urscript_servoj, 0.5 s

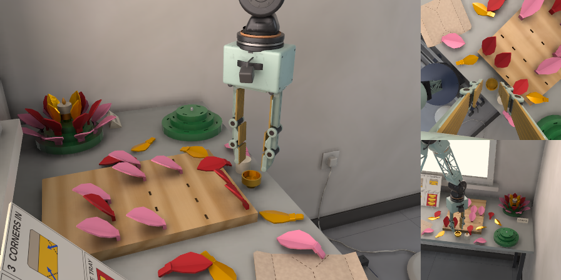R joints -10 30 125 2 24 -70, 621 115 85, 0 2 -100, 98 -21 -1, 51. Torso joints 28. Base. Camera 465 843 506, 29 -84 -46, -94 -33 0
servoj([-0.1816, 0.5310, 2.1857, 0.0431, 0.4261, -1.2170])
rq_move(182)
set_torso([0.028])
set_base([0.000, 0.000, 0.0000])

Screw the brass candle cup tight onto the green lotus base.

servoj([-0.1816, 0.5337, 2.1832, 0.0081, 0.4235, -1.2015])
set_base([0.000, 0.000, 0.0002])
